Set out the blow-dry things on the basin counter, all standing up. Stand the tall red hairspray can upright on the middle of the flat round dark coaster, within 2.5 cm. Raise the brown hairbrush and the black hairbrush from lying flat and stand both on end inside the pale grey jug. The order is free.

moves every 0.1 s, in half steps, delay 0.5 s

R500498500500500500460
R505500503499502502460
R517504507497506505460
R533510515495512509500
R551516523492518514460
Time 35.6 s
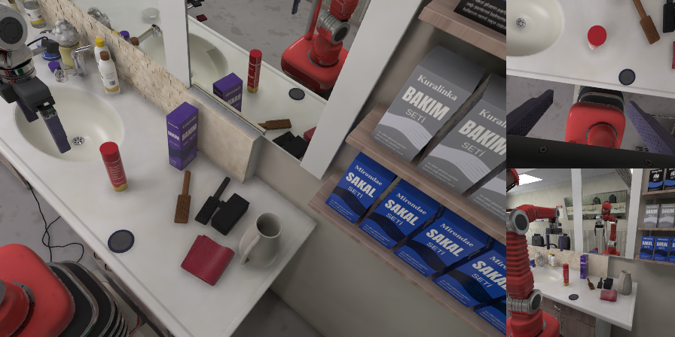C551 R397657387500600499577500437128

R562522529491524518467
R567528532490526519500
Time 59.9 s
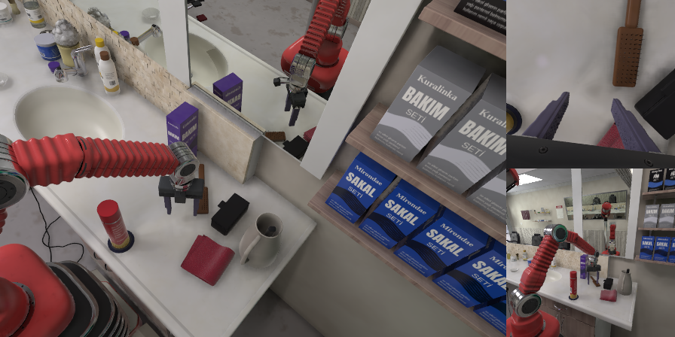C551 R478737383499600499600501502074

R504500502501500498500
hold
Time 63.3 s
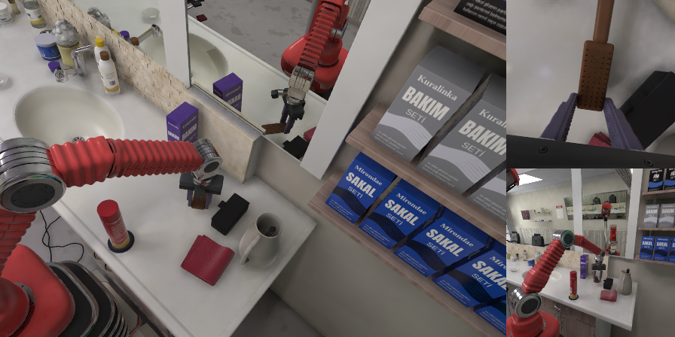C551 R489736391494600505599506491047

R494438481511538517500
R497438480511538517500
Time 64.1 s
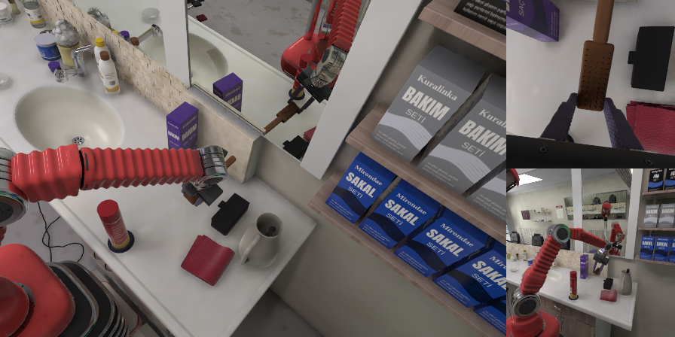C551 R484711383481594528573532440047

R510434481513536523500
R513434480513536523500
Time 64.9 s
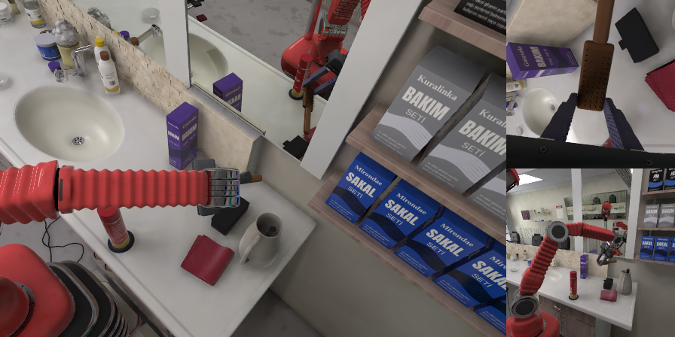C551 R487685375477582553521557421047

R524430477514528528500
R527430476516528529500
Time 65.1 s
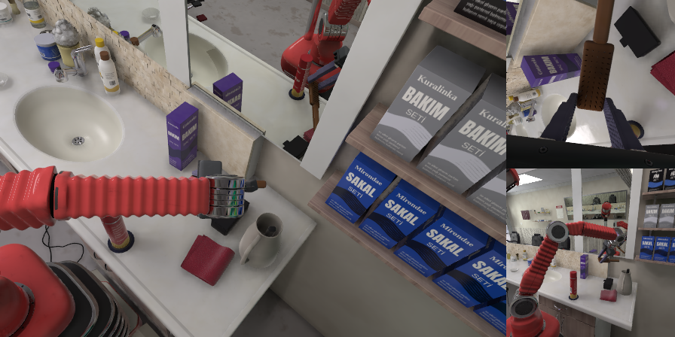C551 R489676373476575561502564423047

R528430477518528530500
R529428475518526530500
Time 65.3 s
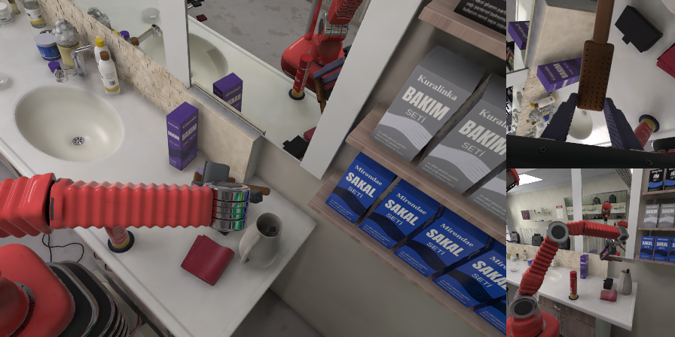C551 R492669370477569568486567427047

R534428475520524531500
R537428474520524531500
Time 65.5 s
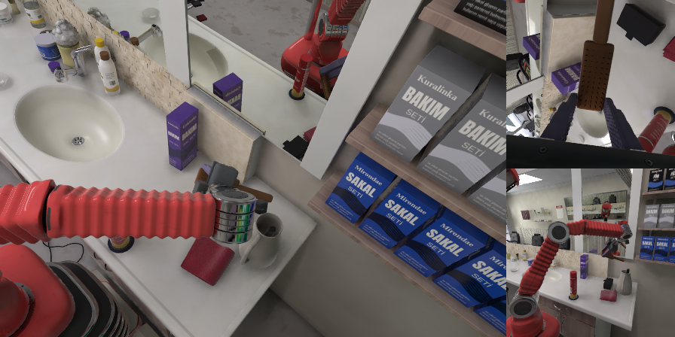C551 R494661368478564574471568433047

R540428472521524532500
R543430471521522532500
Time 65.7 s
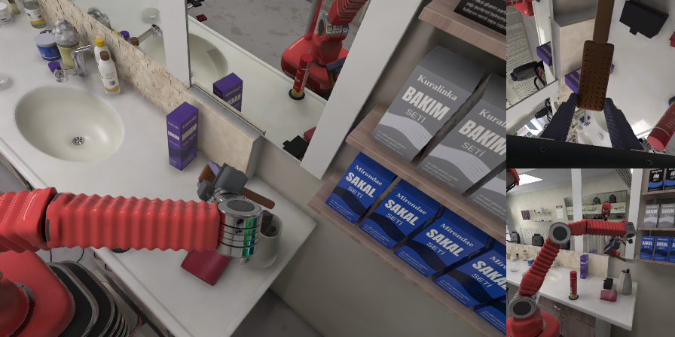C551 R497654365479557580456568441047

R550434470523520533500
R556436471525518534500
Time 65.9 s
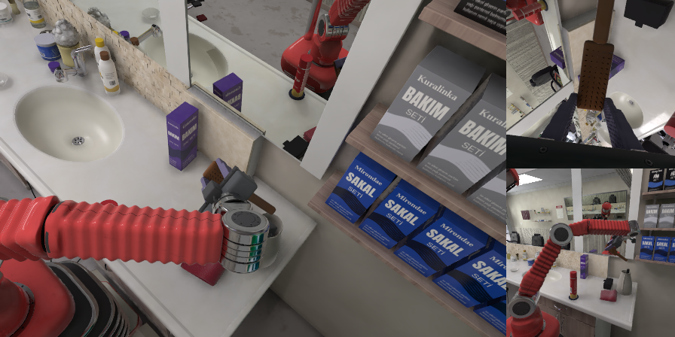C551 R500646362481549585443565450047

R564444469526516532500
R571456470526514532500
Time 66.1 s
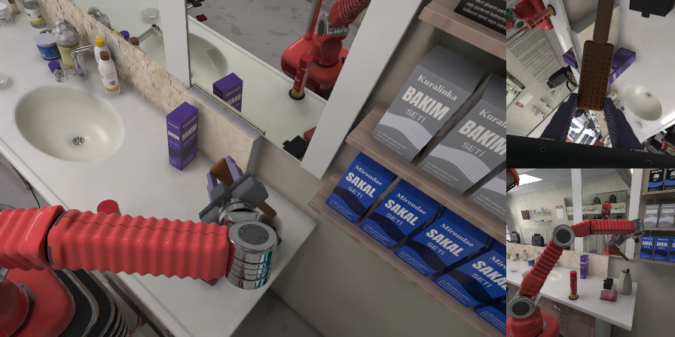C551 R505639360484541590432561460047

R578476474528512533500
R579498479529510534500
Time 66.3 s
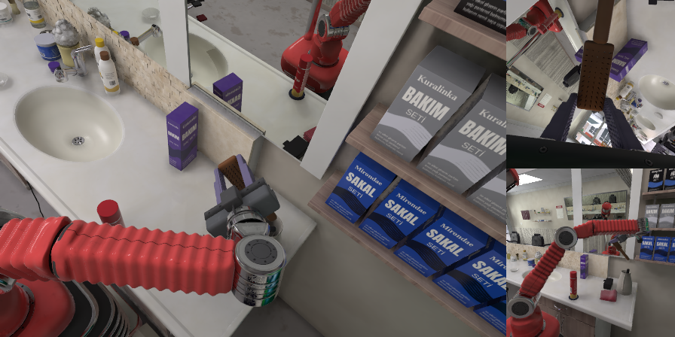C551 R508633357486534593424556468047

R578524485529508534500
R572546493529506534500
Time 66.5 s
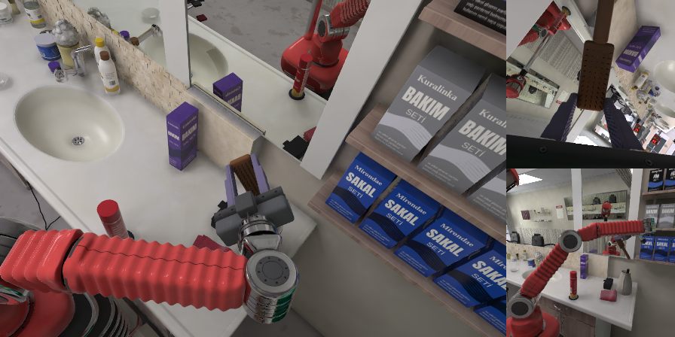C551 R516625353489522597414546480047

R561562501530504532500
R547566505528502529500
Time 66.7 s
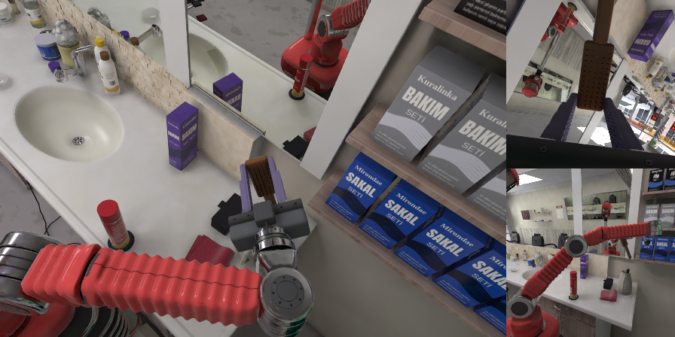C551 R522622350491515598409539486047

R531552505520500522500
R519534503511500513500
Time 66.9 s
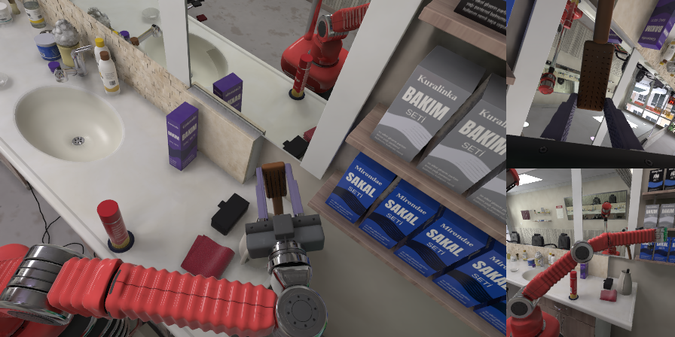C551 R532622348494501600404526494047

R508516502506500506500
hold
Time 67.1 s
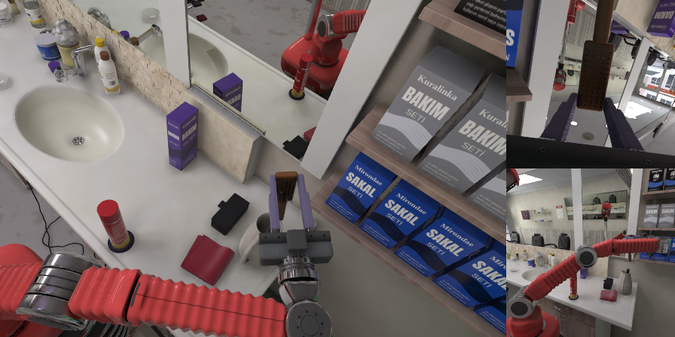C551 R539628347496490599401514498047

hold
hold
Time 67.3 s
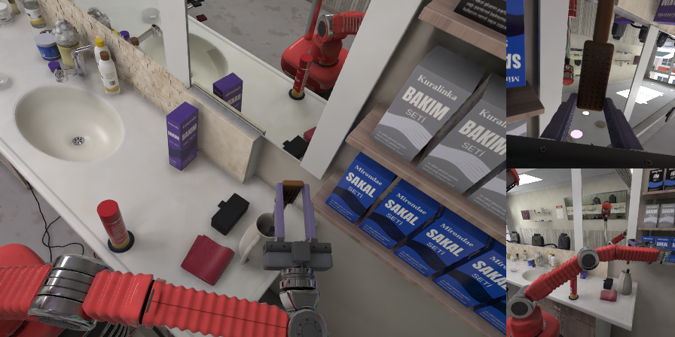C551 R544636348498480598400504499047

R500504509496500500500
R499512518488500501500
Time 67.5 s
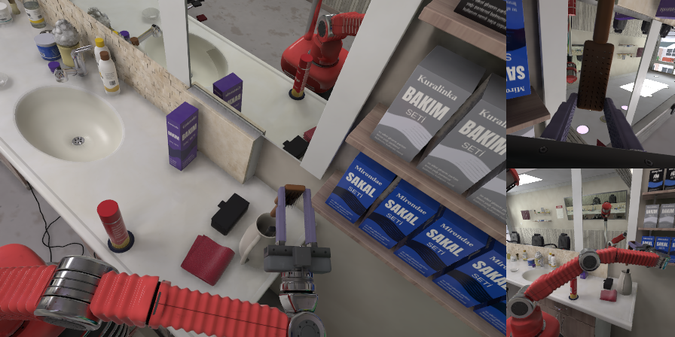C551 R545638348499477597400500499047

R501524532481500501500
R501536541475500500500
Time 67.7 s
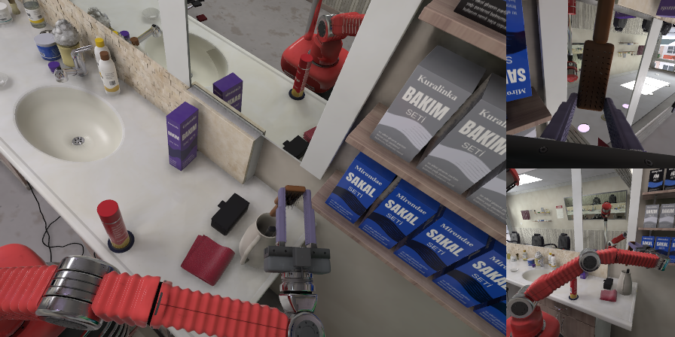C551 R546639348499475597400499499047

R501552541476500498500
R499564531480502499500
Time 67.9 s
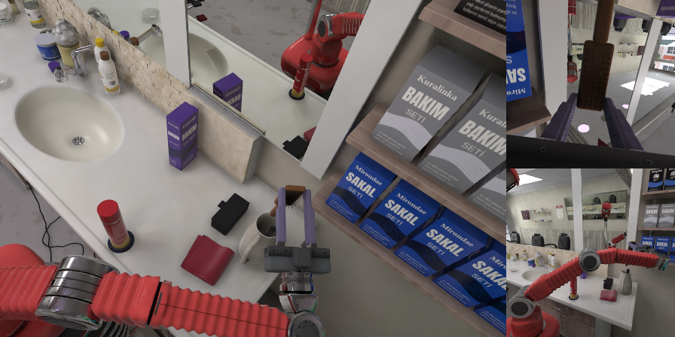C551 R546639348499476597400499499047

R499578520
R500584509
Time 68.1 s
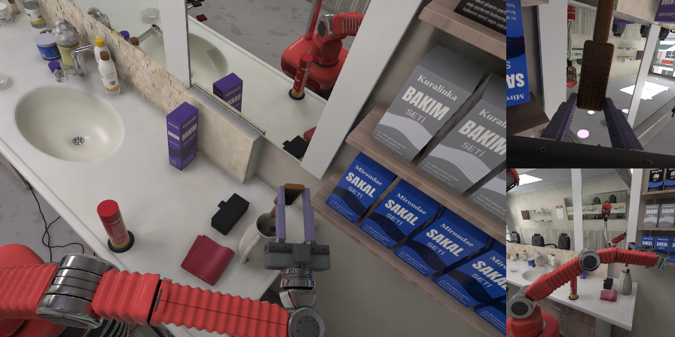C551 R546641351499481598400499499047

R500584504
R499576502500498500500
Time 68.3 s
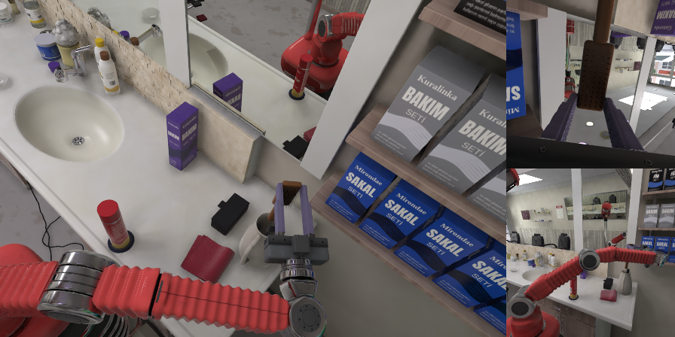C551 R546645355499488599400499499047

R497564501
R497552501
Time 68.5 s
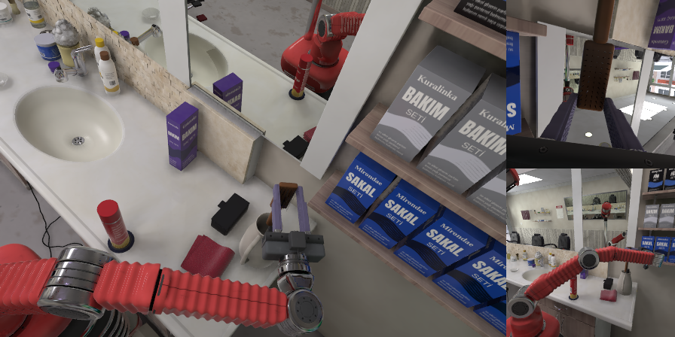C551 R546654359500496600400500500047

R500548500502500501500
R500548500
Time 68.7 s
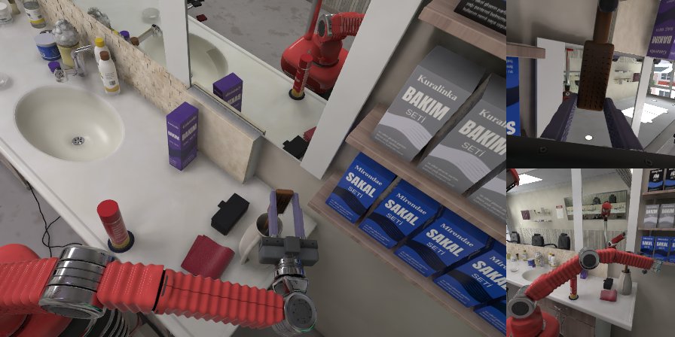C551 R546661360500496600400499500047

R500550500
R499552502
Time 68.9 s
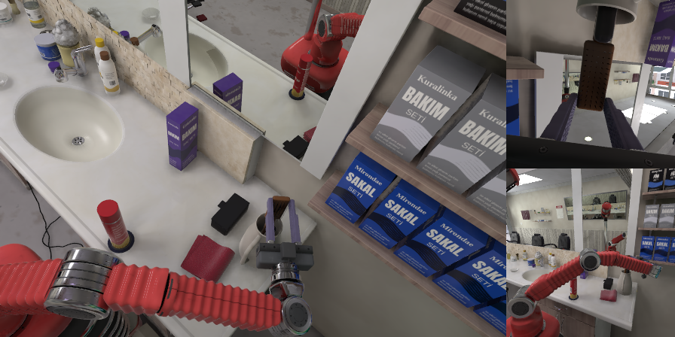C551 R546672360499496600400499499047

R499554502
R499550502
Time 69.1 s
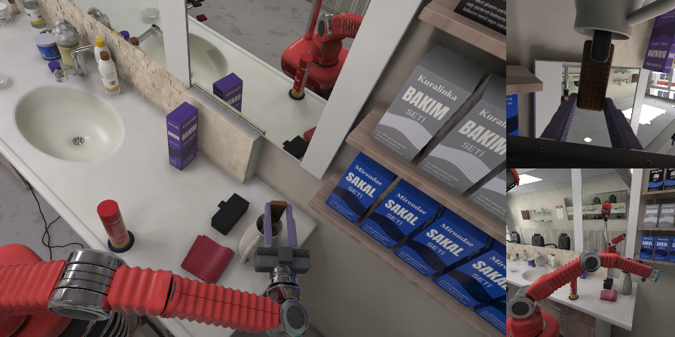C551 R545676360499496600400500499047

R499540502
R499524502500500500500
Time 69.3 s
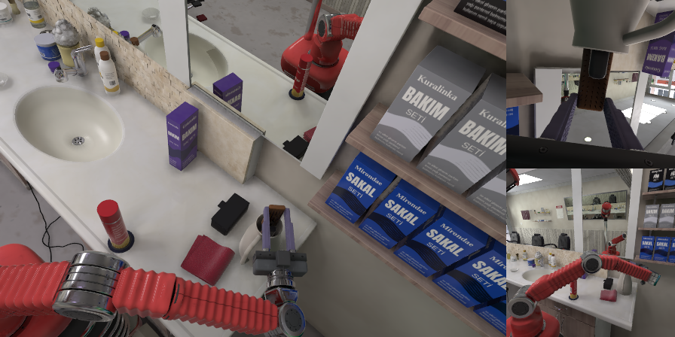C551 R545683360499495600400499499047

R500510500
hold
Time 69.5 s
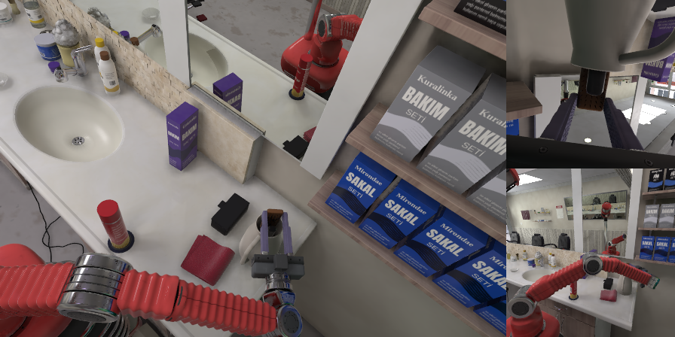C551 R545689360499495600400499499047

hold
R498498499500500500517
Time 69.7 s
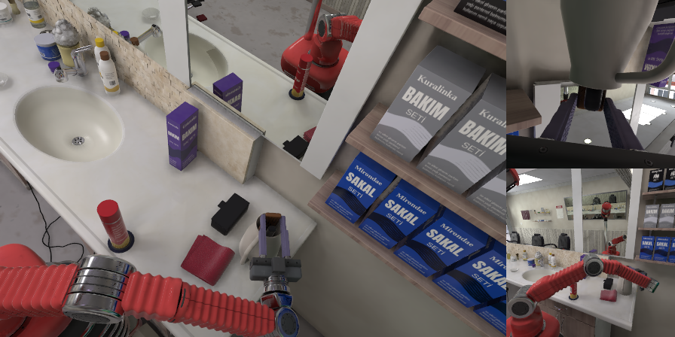C551 R545694361499495600400499499047

hold
hold
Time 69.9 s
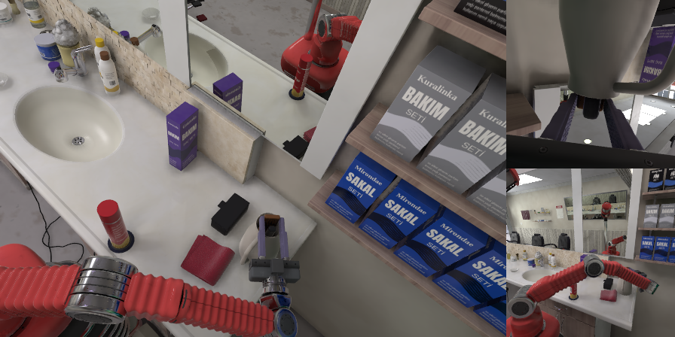C551 R545696361499495600400499499047

R501496498
hold
hold
